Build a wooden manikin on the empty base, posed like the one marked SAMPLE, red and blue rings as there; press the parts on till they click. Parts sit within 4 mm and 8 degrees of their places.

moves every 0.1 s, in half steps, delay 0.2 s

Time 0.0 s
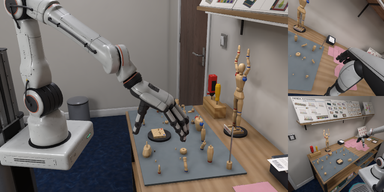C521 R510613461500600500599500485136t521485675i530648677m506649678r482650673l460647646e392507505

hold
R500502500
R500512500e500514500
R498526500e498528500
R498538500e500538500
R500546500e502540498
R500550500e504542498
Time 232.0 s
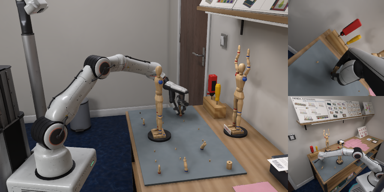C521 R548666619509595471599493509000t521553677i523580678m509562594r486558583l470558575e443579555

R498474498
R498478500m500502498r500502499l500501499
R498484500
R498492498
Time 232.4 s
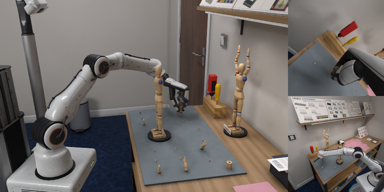C521 R548661619509595471599493509000t521553677i523581678m509563590r485559580l469559573e443577554

hold
hold
hold
R498484498
R496470498
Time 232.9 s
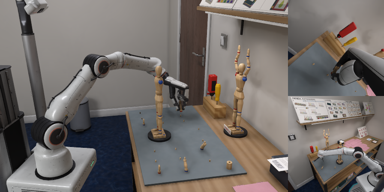C521 R548659619509595471599493509000t521553677i523581678m509565589r486560580l469560572e443577554

R494450494
R490436488
R486416480
R478406472
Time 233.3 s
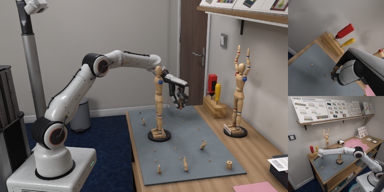C521 R548654619509595471599493509000t521553677i523581678m509565589r486560580l469560572e442575553

R472402462
R466406454500502500500
R464412448
R460416446500502502500
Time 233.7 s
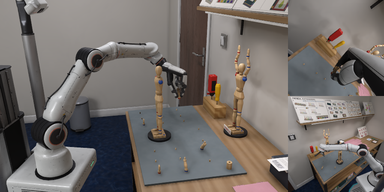C521 R544635613510595471599492509000t521553677i523581678m509565589r486560580l469560572e436567546

R458418442
R455420438500502502500
R453424436
R453426436498502502500
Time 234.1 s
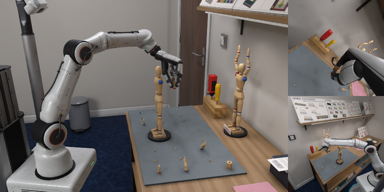C521 R536616602510595472599492508000t521553677i523581678m509565589r486560580l469560572e427556535

R451426434498504502500
R451430432
R453436436
R458444442
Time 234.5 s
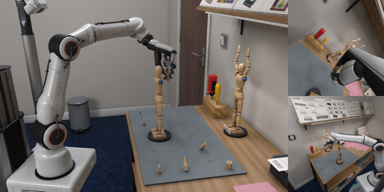C521 R525600588510596472599492506000t521553677i523581678m509565589r486560580l469560572e416549523

R464454448500502502500
R470464456
R476476464t502510497r500501499
R482486474
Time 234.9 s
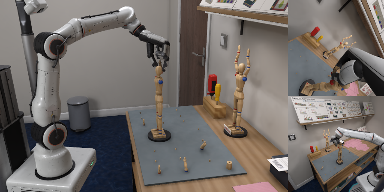C521 R516587576509596473599492506000t521553677i523581678m509565589r486560580l469560572e407546512

R490500484
R496510494
hold
hold
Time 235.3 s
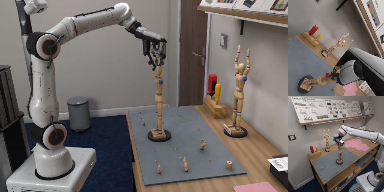C521 R512584570509596473600492505000t521553677i523581678m509565589r486561579l469560572e403545508

R498500496
hold
hold
R500502498498502500500
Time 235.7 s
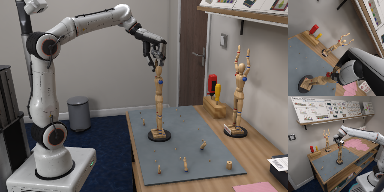C521 R512586570509596472600493505000t521553677i523581678m509565589r486561579l469560572e403545508

R500506498
R498508498
R498506498
R498506498
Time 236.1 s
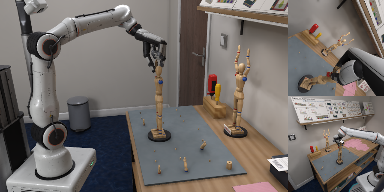C521 R512586570508595471600493504000t521553677i523581678m509565589r486561579l469560572e403545508

R498508498
hold
R500500498
hold
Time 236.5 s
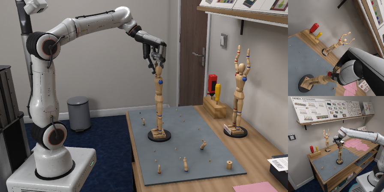C521 R512588570508595471600493504000t521553677i523581678m509565589r486561579l469560572e403545508

hold
R498500498t502512496i502489496m500499500r499500500
R498502498500502500500t503519493i503482493m500499501r499500501l501499501
R500504498t503522492i504480492m500499500
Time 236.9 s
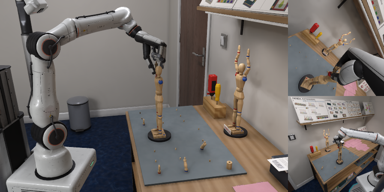C521 R512589570508595471600493504000t521553677i523581678m509565589r486561579l469560572e403545508

R500504498500502500500t503523492i504479492l501500500
R498506496m500500499r500501499
R498512496
R500518496
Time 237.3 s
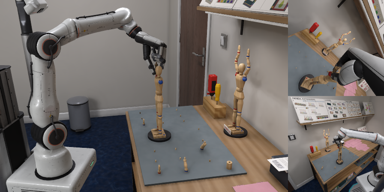C521 R512589570508595471600493503000t522554677i524580678m509563590r485561580l469559573e403545508

R500522496
hold
R500520494
hold
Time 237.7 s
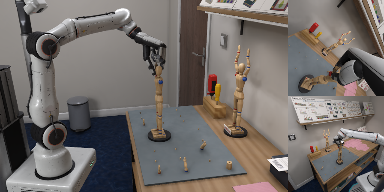C521 R512590570509595472600492503000t521554676i524580678m509564589r486561580l469559572e403545508

hold
R500514496
R500508496
R500504496
R500498498
hold
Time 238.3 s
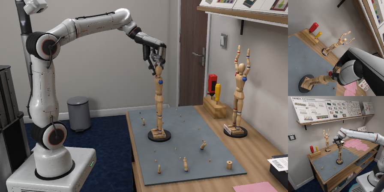C521 R512590570508595471600492503000t521554676i524580678m509564589r486561580l469559572e403545508

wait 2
Rt501512496i501489496
Rt499500500i500499500
Rt500499500i500501500
Rt500499500i500502500
Rt500499500i500502500
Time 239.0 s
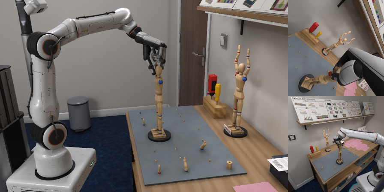C521 R512590570508595471600493503000t521552677i524581678m509564589r486561580l469559572e403545508

Rt501498500i500502500
Rt501494500i499505500m500499506r500497504l501497503
Rr500498504l500498504
Rt500497500i499502500m499499511r500497509l501498508
Ri499500500l501499506
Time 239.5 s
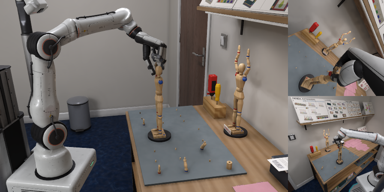C521 R512590570508595471600493503004t522549677i523584678m509563591r486560581l469558573e403545508

Rm500501505r500500505l500500502
Rm500500503r500500503l500500502
Rm500500503r500500503l501499503
Rr500500503l501499504
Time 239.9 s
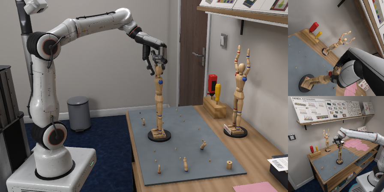C521 R512590570508595471600493503008t522545677i522587678m509562601r486558590l469556581e403545508

Rm500500502r500500502
hold
hold
R498488498
R498474498
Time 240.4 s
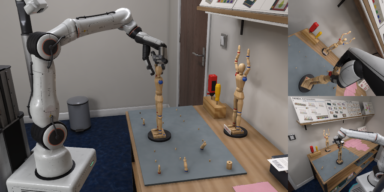C521 R512590570508595471600493503008t522545677i522587678m509562605r486557594l470555585e403545508

R498456498
R500442496
R500436496
R502440494
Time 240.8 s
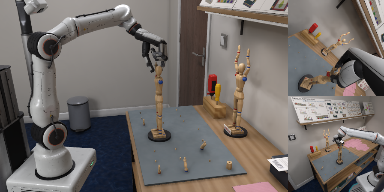C521 R512584570508595471600493503008t522545677i522587678m509562605r486557594l470555585e404545509

R512452488502502500500
R522468478
R536488464502500502500
R548506454504500500500
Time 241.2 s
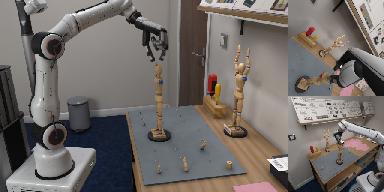C521 R513572569508596472600493502008t522545677i522587678m509562605r486557594l470555585e407546512

R560524444504500500500
R564536439504500500500
R566548439504502498500
R564554439506502498500
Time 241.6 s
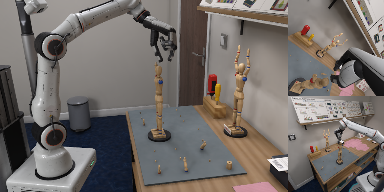C521 R524573560506596474600494502008t522545677i522587678m509562605r486557594l470555585e409546511

R560560442506500498500
R556562446506500496500
R554570448506502496500
R554574450506502498500
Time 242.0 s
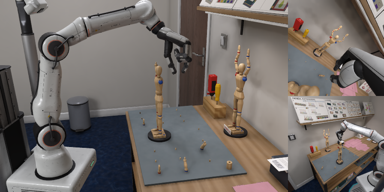C521 R538585547505597477600495501008t522545677i522587678m509562605r486557594l470555585e412546510

R550576454506502498500
R544580456506502498500
R540586460
R536588464504500496500
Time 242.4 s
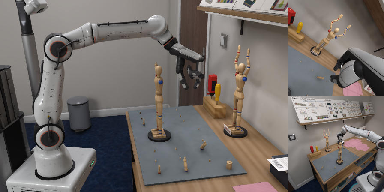C521 R550601537504598482600496500008t522545677i522587678m509562605r486557594l470555585e417547509

R530594470506500496500
R524594474
R518594480502500498500
R512588486504500498500
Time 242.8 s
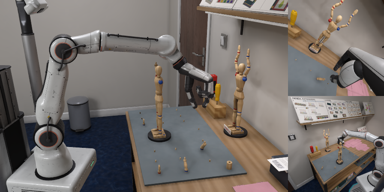C521 R559620529504599485600495500008t522545677i522587678m509562605r486557594l470555585e422548508

R506578490
R502568494502502498500
R500554498
R498542498
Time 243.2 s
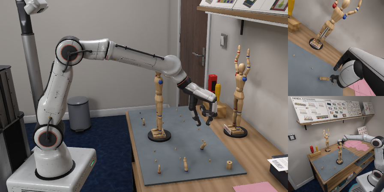C521 R562640526504599487600495500008t522545677i522587678m509562605r486557594l470555585e428550508

R496530498
R498516498
R498506498
hold
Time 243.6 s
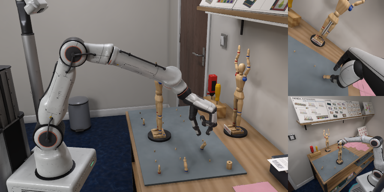C521 R562650526505599487600495499008t522545677i522587678m509562605r486557594l470555585e431552509

hold
hold
R496504500
R496512500
R496520500
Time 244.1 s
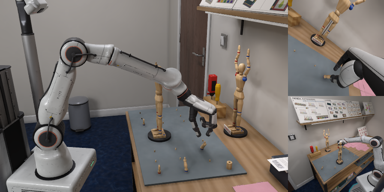C521 R563651526505599487600495499008t522545677i522587678m509562605r486557594l470555585e431552509

R498524500502498500500
R498530500
R496536498
R496536498
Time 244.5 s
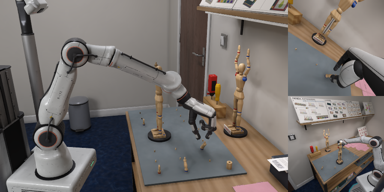C521 R562656526505599488600495499008t522545677i522587678m509562605r486557594l470555585e433552509

R498532498
R498526498
R498518500
R498510500
